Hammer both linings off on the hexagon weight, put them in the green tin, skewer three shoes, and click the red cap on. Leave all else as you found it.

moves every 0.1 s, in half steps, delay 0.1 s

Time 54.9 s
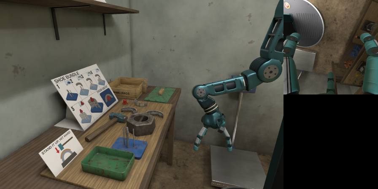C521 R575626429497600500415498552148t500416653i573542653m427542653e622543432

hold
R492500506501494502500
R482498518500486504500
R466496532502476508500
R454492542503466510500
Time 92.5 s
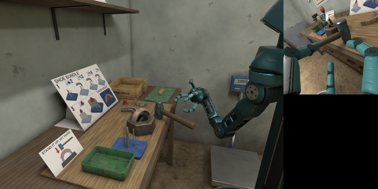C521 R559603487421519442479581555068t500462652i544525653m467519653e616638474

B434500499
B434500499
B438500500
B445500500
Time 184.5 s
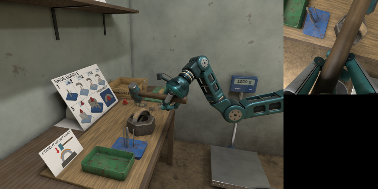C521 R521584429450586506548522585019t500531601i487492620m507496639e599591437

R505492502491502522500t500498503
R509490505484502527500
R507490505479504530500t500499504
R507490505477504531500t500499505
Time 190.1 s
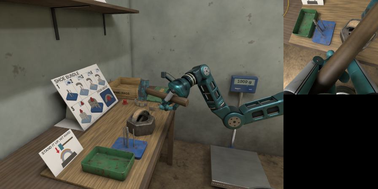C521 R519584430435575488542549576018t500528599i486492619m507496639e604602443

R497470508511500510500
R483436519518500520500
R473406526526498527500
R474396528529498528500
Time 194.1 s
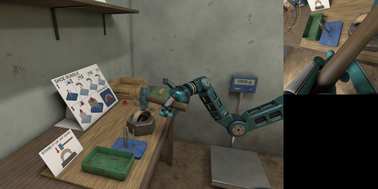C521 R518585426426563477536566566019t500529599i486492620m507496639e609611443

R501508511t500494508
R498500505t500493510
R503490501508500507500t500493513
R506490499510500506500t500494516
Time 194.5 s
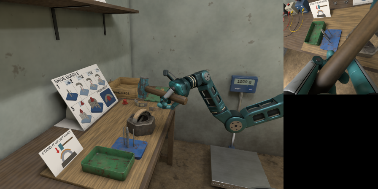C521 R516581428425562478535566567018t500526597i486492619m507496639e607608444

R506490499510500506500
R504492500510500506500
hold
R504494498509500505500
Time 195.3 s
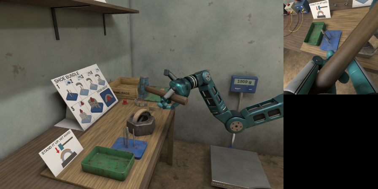C521 R517581428424562480534564569018t500527597i486492619m507496639e607608444

R546516549509510496500t500500513
R551526555508510494500t500498514
R550536554509510491500t500496515
R546546549509510491500
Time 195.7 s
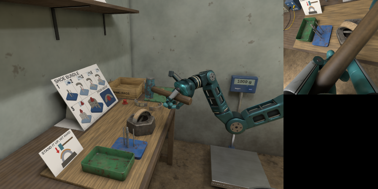C521 R525585438426566485542561567019t500530601i486492619m507496639e611612448

R539556539509508496500
R532564534510506497500
R529570528509506496500
R524570522
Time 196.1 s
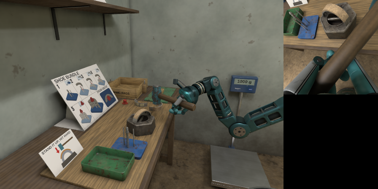C521 R533599447430571491550557565019t500530602i487492620m507496639e619621451

R516564515509502500500
R508550507
R505524502508500503500
hold
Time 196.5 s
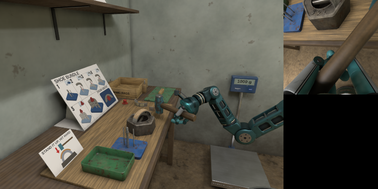C521 R536614451433573493553555565019t500530602i487492620m507496639e627629450

hold
hold
R502506499
R502518499509502505500
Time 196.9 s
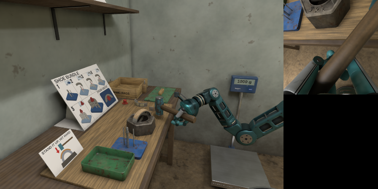C521 R536615451433573493553555564020t500530603i486492620m507496639e627630450

R502524499
R502520499
R504516500
R504508500
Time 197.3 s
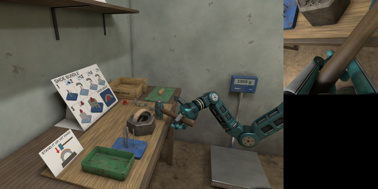C521 R536620451432573494553555564019t500530601i487492620m507496639e630632448

hold
hold
hold
R502496499t500491523i506504511m483510512
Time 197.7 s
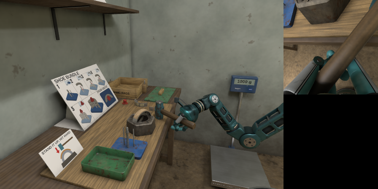C521 R536622451432573494553555565019t500530603i486492620m507496639e631633448

Rt500483531i512507515m487508508
Rt500482531i512507515m487507507
R502498499505500502500t500477529i515509513m488507503
R502500499t500474527i516509512m488507502
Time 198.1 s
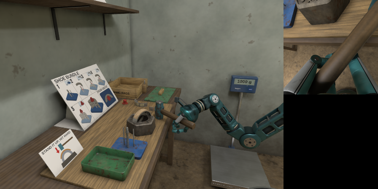C521 R536621451431572495553554565008t500523624i497498637m491505649e631633447

Rt500470525i517510511m488507502
R500506500494500496500t500475516i518511508m487508502
Rt500479511i517510506m486508502
Rt500484502i514508502
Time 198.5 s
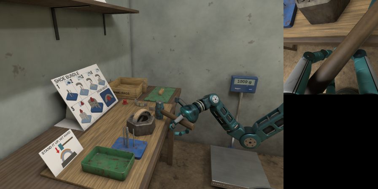C521 R536622451432573494553555564020t500494650i519511651m476514652e631633447

Rt500485501i513507500
Rt500486502i508504500
R500500500t500490502
Ri500500501
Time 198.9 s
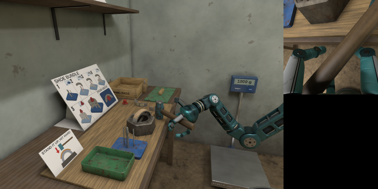C521 R536622451432573494553555564047t500477651i532518652m469518653e631633448

hold
R498502501
R497502499
hold
hold
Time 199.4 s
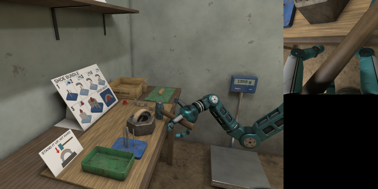C521 R536622451432573494553555564050t500473652i532518653m469518653e631633448

hold
Rt500478500i516509500m483510500
Rt500476501
Rt500476500i515509499m485509499
Rt500486499
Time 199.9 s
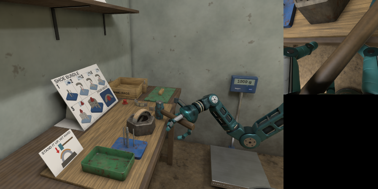C521 R536622451432573494553555564084t500453653i544526653m455526653e631633448

Rm497502500
Rt500497500
hold
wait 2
R517484503
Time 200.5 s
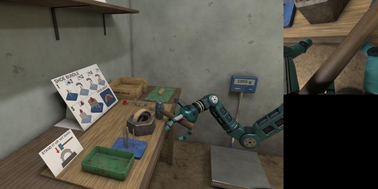C521 R536622451432573494553555564099t500442653i550529652m450529653e631633448

R534466506
R544452508
R546448507
R546448507
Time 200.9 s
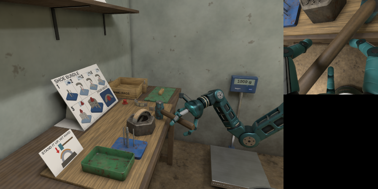C521 R543615452432573494553555564099t500442653i550529652m450529653e631633449

R548446508
R554442510
R563444512498496501500
R580466533494488512500
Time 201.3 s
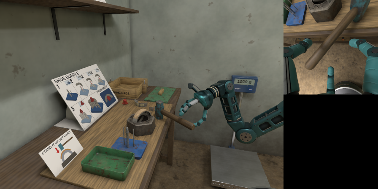C521 R552605454432573494553555564099t500442653i550529652m450529653e630630454

R598492557490480520500
R609506570486474527500
R610508572485472529500
R608508568485474529500
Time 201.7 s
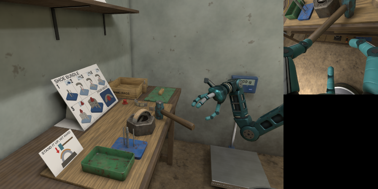C521 R575600465423560478533567567099t500442653i550529652m450529653e644634464

R608510568485474529500
R610510567483474530500
R611508569483474530500
R604508565485476529500
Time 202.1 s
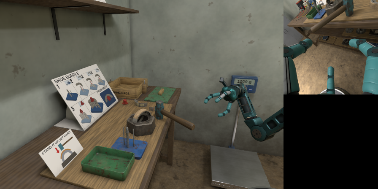C521 R598602478418539458505578563099t500442653i550529652m450529653e662639469

R597508560487478528500
R578508547489484523500
R554506534492488515500
R527502518
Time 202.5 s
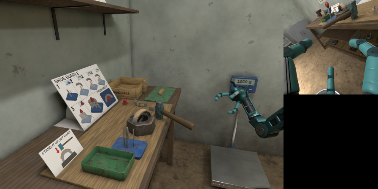C521 R617603489419519444482581555099t500442653i550529652m450529653e671638473

R507500505499498503500
hold
hold
hold
B506500500
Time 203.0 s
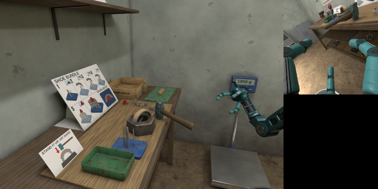C521 R619603490420517443479581554099t500442653i550529652m450529653e672637475

B517500500
B529500500
B540500499
B550500498
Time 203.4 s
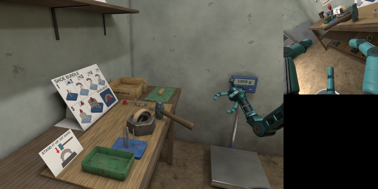C521 R613603490420517442478581554099t500442653i550529652m450529653e665637475

B557500498
B562500499
B565500499
B567500500
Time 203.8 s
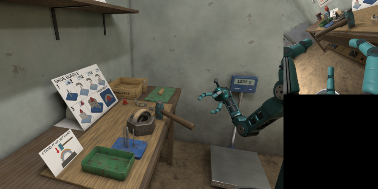C521 R590603491420517443479582554099t500442653i550529652m450529653e642637476

B565500500
B561500500
B555500500
B546500500
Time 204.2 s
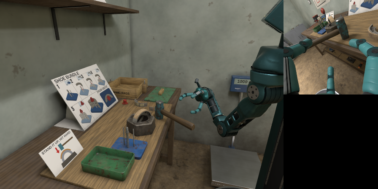C521 R561603492420517443479582554099t500442653i550529652m450529653e614637476

B536500500
B525500500
B513500500
hold
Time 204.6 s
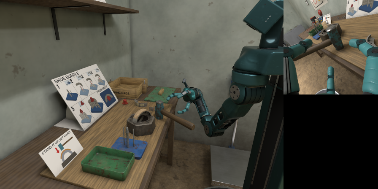C521 R545603492420517443479582554099t500442653i550529652m450529653e598637477

hold
hold
hold
R495502498t500501500i499499500 B500500500
